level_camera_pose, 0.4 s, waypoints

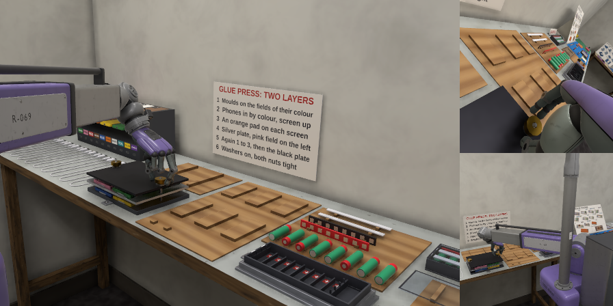R -172 362 1054, -1 100 -1, 88 0 -48, 37, tips 15 21 122, 24 74 123, 6 74 123, -8 31 76, -18 32 67. Base. Camera 1237, 1 27 96, 100 -2 0
R457590513499600499588500452037t500500500i500500500m500500500r500500500l500500500 B500500500

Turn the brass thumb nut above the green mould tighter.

R457590513500600500594500533037i500501500r500500501l500500504
